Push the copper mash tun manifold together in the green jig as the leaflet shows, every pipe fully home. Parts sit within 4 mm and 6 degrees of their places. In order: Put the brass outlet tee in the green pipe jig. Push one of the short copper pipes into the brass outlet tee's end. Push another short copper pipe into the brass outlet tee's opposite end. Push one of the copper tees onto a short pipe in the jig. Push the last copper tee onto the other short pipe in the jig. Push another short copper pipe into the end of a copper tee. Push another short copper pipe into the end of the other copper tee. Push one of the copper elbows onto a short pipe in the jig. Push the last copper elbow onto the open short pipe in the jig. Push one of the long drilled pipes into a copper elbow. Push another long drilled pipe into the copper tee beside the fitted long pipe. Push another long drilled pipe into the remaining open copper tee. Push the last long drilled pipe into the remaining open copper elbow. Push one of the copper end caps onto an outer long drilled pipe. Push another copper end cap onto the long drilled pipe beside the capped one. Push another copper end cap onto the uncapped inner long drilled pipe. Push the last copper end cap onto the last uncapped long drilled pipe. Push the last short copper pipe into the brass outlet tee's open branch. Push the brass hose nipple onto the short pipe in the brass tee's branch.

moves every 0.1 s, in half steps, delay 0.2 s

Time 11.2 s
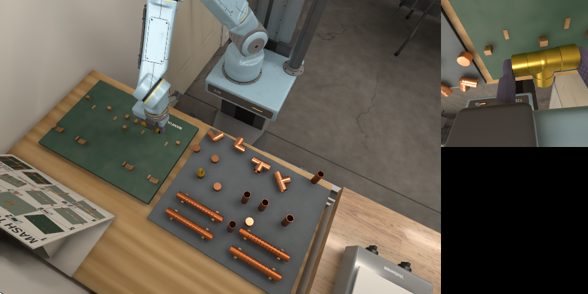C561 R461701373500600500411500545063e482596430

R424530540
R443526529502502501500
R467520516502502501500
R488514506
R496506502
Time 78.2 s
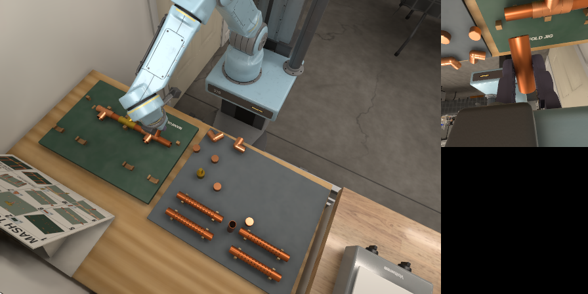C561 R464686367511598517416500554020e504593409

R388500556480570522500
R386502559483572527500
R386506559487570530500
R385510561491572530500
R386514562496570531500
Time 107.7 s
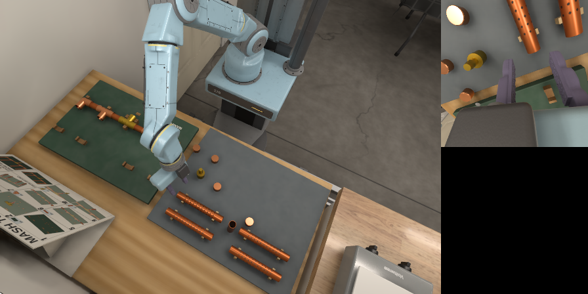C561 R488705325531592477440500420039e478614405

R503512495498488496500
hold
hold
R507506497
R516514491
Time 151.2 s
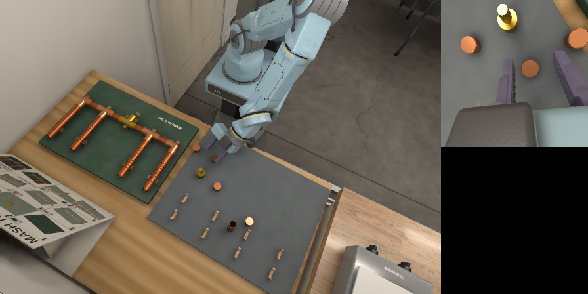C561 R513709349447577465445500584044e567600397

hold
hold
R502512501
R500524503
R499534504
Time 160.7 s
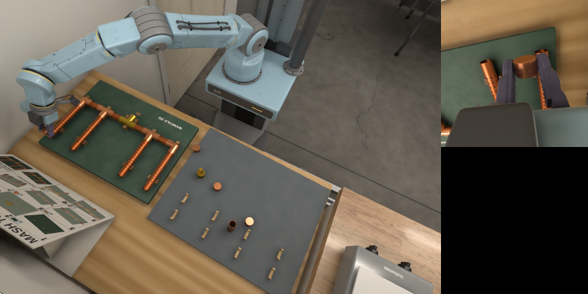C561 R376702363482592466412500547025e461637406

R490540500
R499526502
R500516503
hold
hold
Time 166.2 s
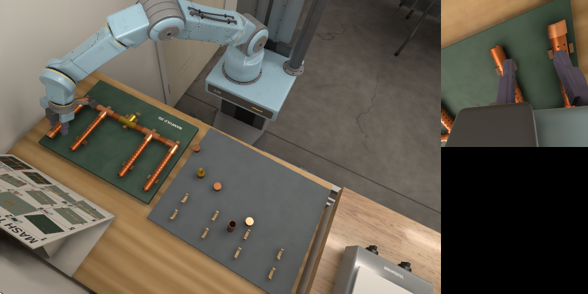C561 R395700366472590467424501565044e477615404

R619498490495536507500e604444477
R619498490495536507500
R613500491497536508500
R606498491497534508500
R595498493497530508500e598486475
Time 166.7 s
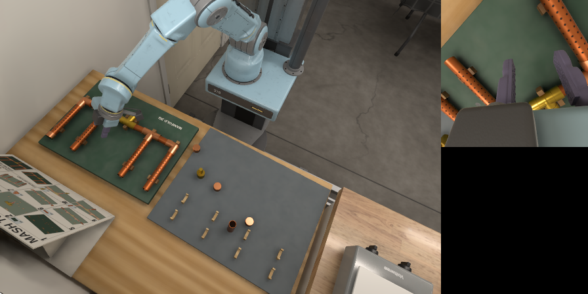C561 R427700363457586475451500587044e506601398

R588500493498528506500e597496473
R583500492498526506500
R582500491498524506500e616522459
R582502491498524506500e624532462
R583506492500526507500e628544463
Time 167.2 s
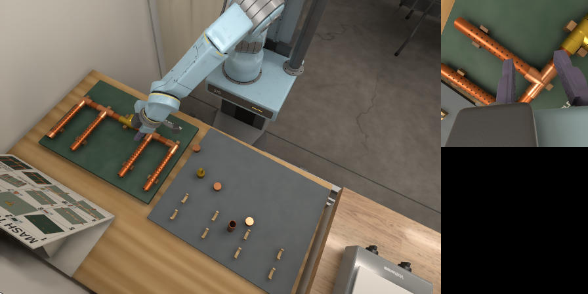C561 R452700362447583486475501597044e534601390

R586510492500528507500e634554469
R595518493500530507500e643572473
R604528494501534508500e656600475
R602534493500534510500e652614484
R589536494500530510500
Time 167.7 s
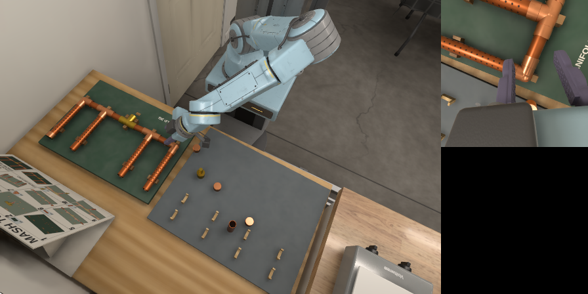C561 R477704361440580502503500600044e572618382

R566530497501522506500
R544520496500514503500
R523512499502508501500
R508504499
hold
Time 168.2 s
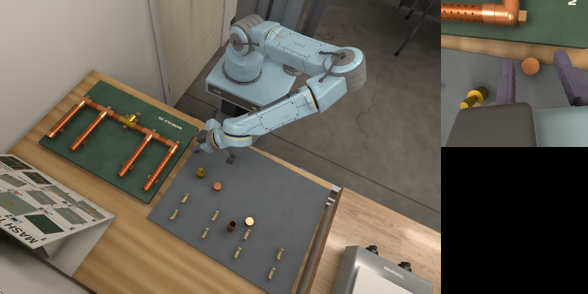C561 R494710360437576514521500598044e594638382

hold
R500502500
R501504498
R500508497
R501518496
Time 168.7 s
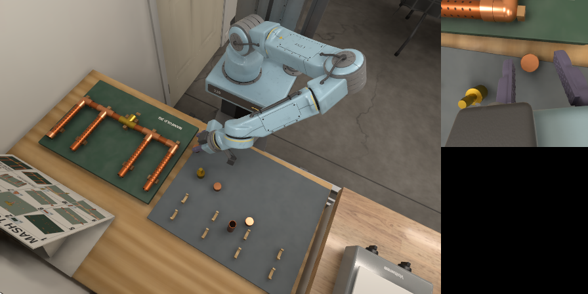C561 R494711360437577514521500598044e594638382

R502528497
R502530501
R503528507
R501518508
R503508507
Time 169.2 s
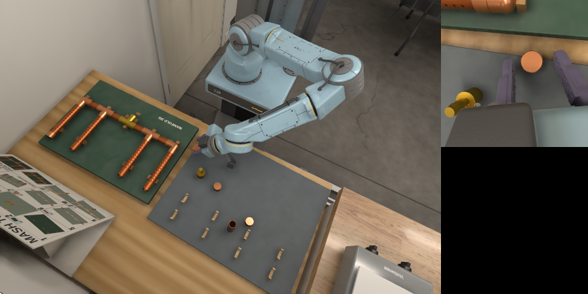C561 R494717360437576514522500598044e594642380

hold
hold
R500500500500502500460
R500500500500502500460
R500500500500500500460
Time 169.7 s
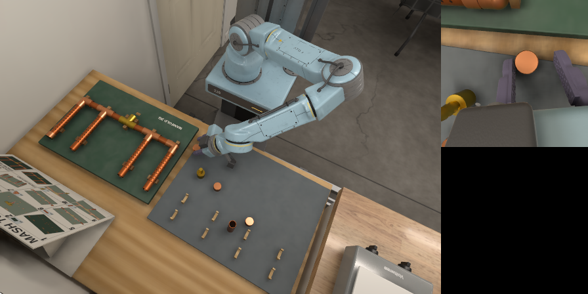C561 R494718361437576514522500598044e594642380

R500500500500500500465
hold
hold
hold
hold
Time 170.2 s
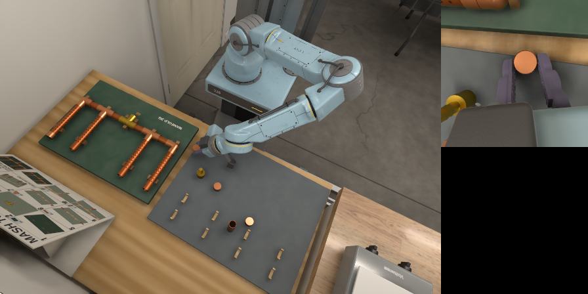C561 R495718361437576514522500597026e594642380

R497492500500498497500
R494482501497494493500
R487464501497486483500e462428510
R480446498497478473500e431392518
R472434498498472464500e402368529
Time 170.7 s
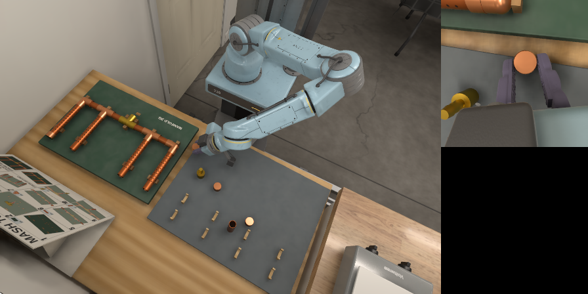C561 R493714361441580510517500599026e590634381

R468428500500468458500e390374536
R463432501502466455500e381394539
R454440502506462453500e371416532
R448450505508462454500e370444522
R443464504511464456500e384480499
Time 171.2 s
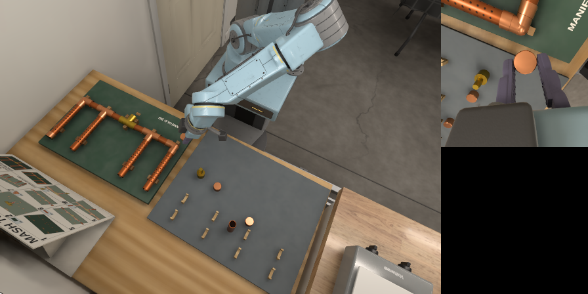C561 R484696361476597497485499599026e559603390

R438480505513466460500e387506484
R432490506515468461500e382516481
R429496511517468461500e377528480
R426502512519468462500e377544478
R425510509523466463500
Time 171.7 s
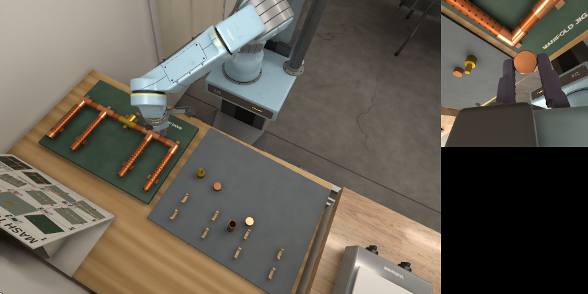C561 R466690362513599508453499588026e526604387

R426522512529462462500
R425534513532460461500
R432550514534462465500
R445560513533464470500
R454564510533468474500
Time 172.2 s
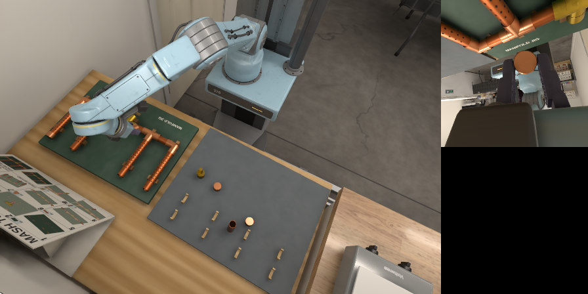C561 R446696366537583542425500566026e494626382

R463560508528474481500
R475548507521482488500
R488530504512490494500
R497514500
R500506500500498500500
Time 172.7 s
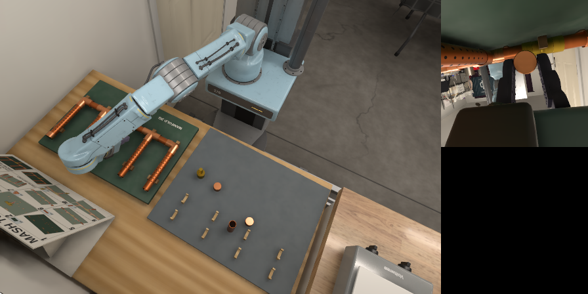C561 R437710368537565566413500549026e480651379

hold
R500498500
hold
R500502500
R500504500
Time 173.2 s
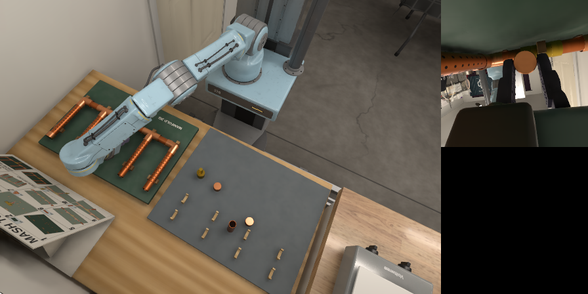C561 R437711368537565567412500548026e480651379

R500508500
R500512500
R500512500
R500510500500500500510
hold
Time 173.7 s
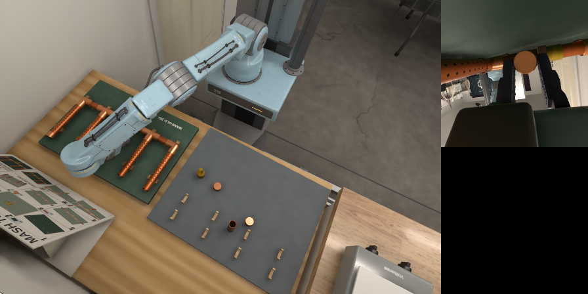C561 R437713368537565567412500548026e480653379

R500502500
hold
hold
R500500500496498502500
R503500500492498504500
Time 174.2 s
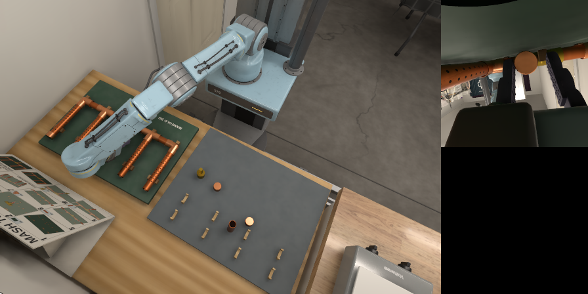C561 R437714368537565567412500548036e480653379

R504498498483500510500e526460494
R503500500471500517500e545444488
R503500500465500519500e550436491
R501498498462500520500
R498500499458500522500
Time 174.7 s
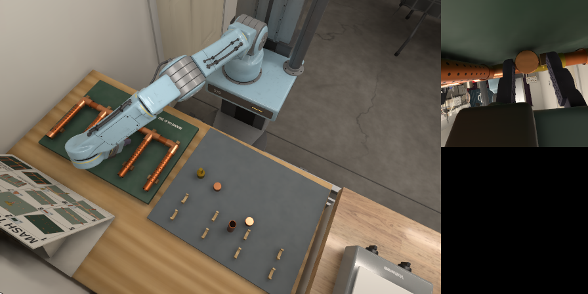C561 R438714368528580552412500548036e489641377

R498500499454500524500e542420520
R500500497455500527500
R498502496452498527500
R497504498451498525500
R496502499461500521500
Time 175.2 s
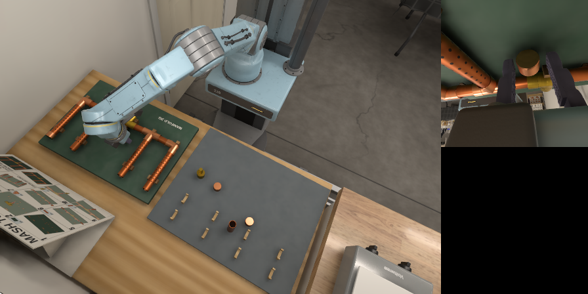C561 R437714367508599514412500548036e498621383

R497500500475500514464
R500500500487500508500
hold
hold
hold
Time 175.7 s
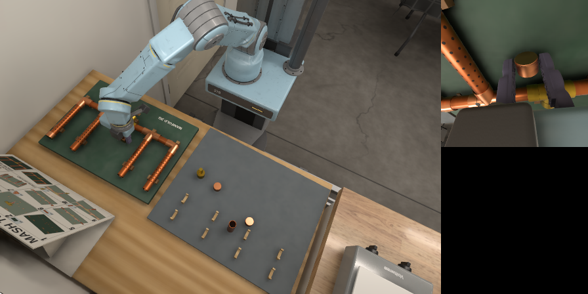C561 R437715367496600493412500548026e498612390

hold
hold
hold
R497494498
R491488496
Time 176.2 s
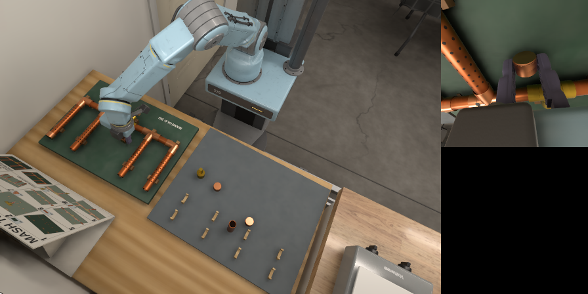C561 R437715367496600493412500548025e498612390

R472478491
R454470485
R434466476
R415464468
R405466465
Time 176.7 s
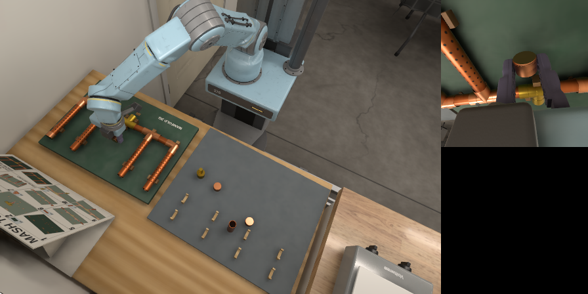C561 R427708364496600493412500548025e494615390

R405472468
R411480470
R420488471
R431500474
R443520480
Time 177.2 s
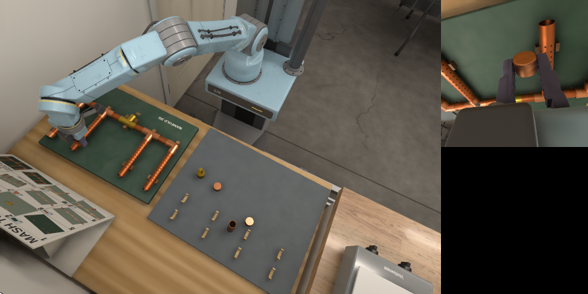C561 R403701355496600493412500547025e477631391

R465536488497500500500
R485542494
R496534499
R499526502
R500514503
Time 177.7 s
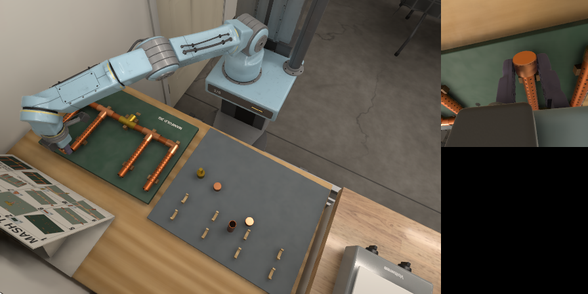C561 R394709352496600492412501547025e468645392

hold
hold
hold
hold
R500500500
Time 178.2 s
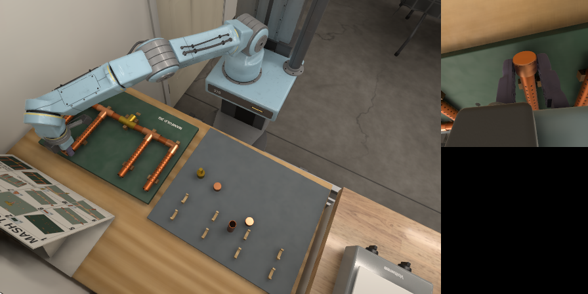C561 R394711352496600492412500547025e468645392

R500504500
R502508501e505504493
R503510502
R503510502
R502508504
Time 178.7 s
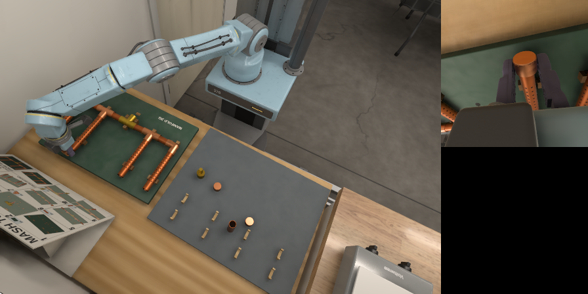C561 R395712353496600492412500547025e468646391

R503510502
R503510502
R504508505
R504502508
R505502511
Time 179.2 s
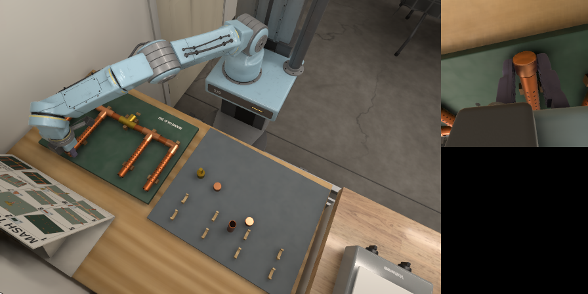C561 R395714354496600492412500547025e469645391

R505502511
R505502511
R506502509
R505502511
R506502509
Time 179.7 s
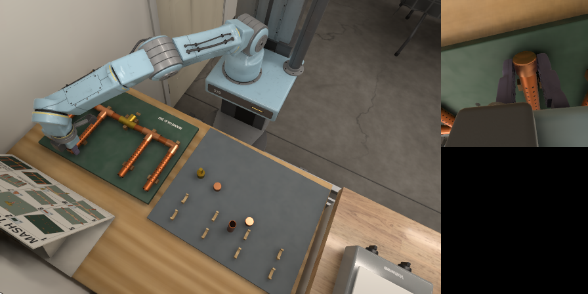C561 R397714356496600492412500547025e471641391

R506502509
R503502507
hold
hold
R500500500500500500500
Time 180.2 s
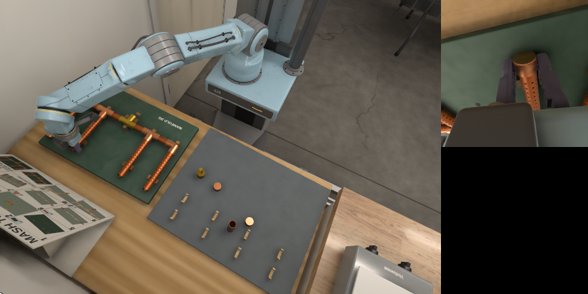C561 R397714358496600491412500547025e471639391

hold
hold
hold
R500500500500500500511
hold
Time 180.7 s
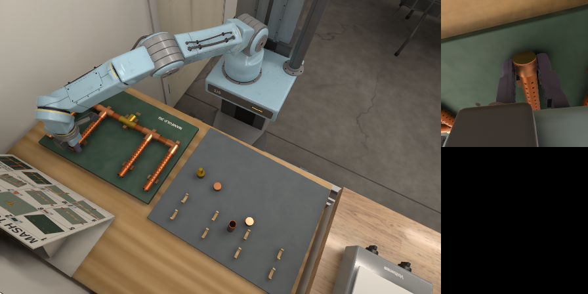C561 R397714358496600491412500547025e471639391

hold
hold
hold
hold
R502500501500502500500
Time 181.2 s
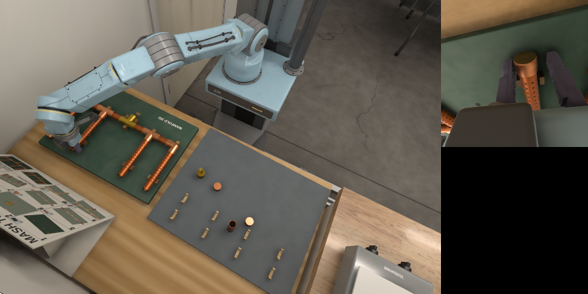C561 R397714358496600491412500547036e471639391

hold
R501492498
R502482497
R509464494
R519450494499502502503
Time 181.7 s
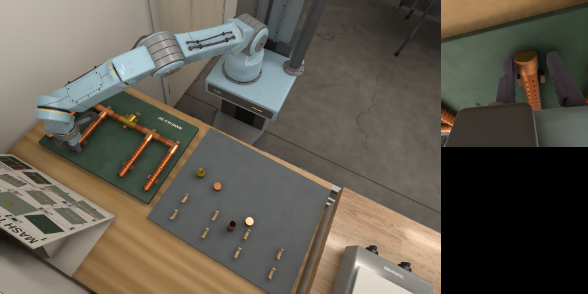C561 R398713357496600492412500548036e472638391

R540438489495504504500
R560432483492504504506
R579430477488504506500
R592434474487504508500
R603444472487506508500e601420502
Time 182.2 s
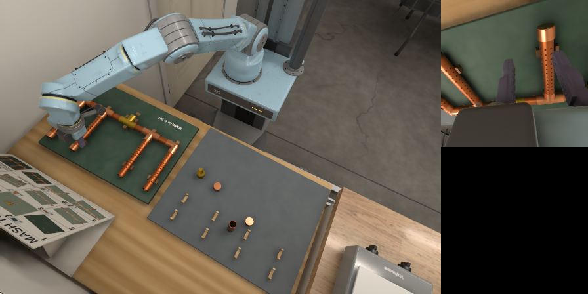C561 R411696354492599486414500551043e486620392

R605458471487506508500
R610474467487506508500
R614486470487506508503
R618496467487506508500
R618496467487506508500
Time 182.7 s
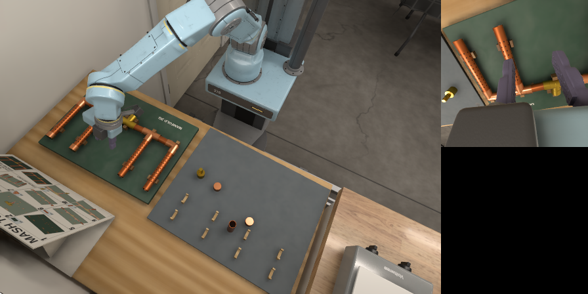C561 R440686345483595474417500556046e512601394

R617496469489506509500
R618498467488506511500e591478512
R619500466486506510500e592484511
R618502467487506508500
R612510468489506509500
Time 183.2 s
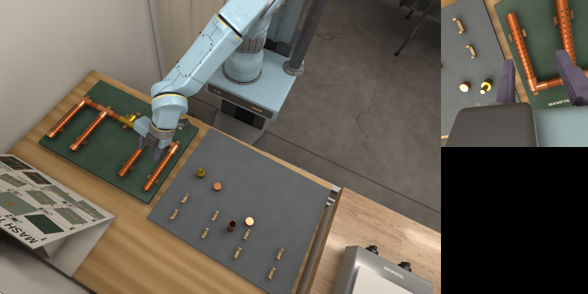C561 R473686337472589464421500561046e537593399

R614522470488506511500
R607536472488506511500
R602548473488506511500
R593562475489506509500
R578566479490504508500
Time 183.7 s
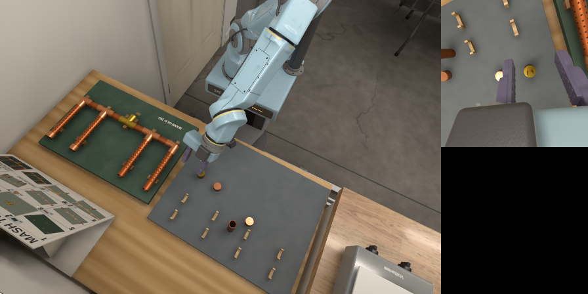C561 R503693329462581456425500566046e560597398

R559564485492502504500
R540558489495502504500
R519544494
R507528497
R500512500
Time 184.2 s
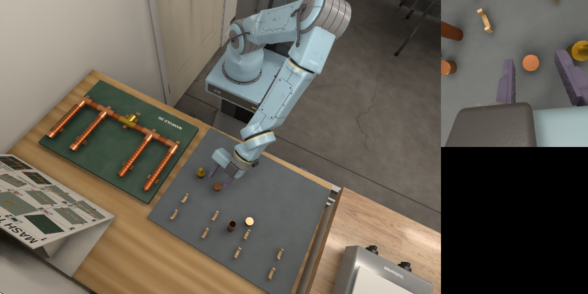C561 R517709325456577453427500568046e567606390

hold
hold
hold
hold
R500510503
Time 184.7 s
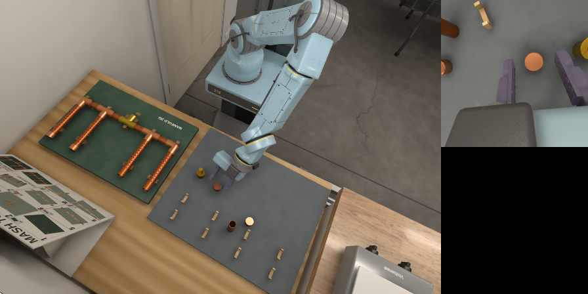C561 R517711325456577453427500568046e566606389

R499522504
R497532505
R495532507
R495522507
R495510507
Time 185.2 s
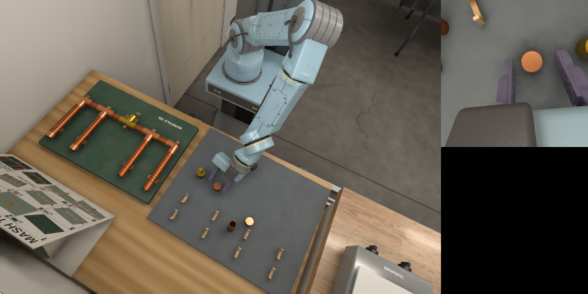C561 R517717326456577453427500568046e561608386

hold
hold
hold
R500500500500500500460
R500500500500500500460
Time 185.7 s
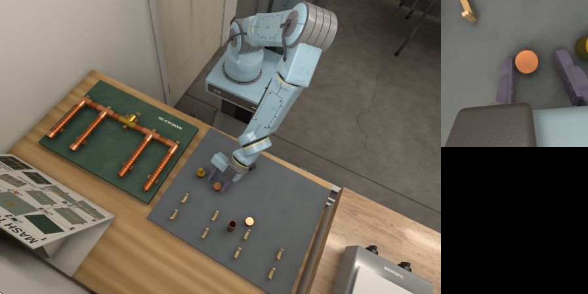C561 R516718327456577453427500568046e560608385

R500500500500500500460
R500500500500500500462
hold
hold
hold
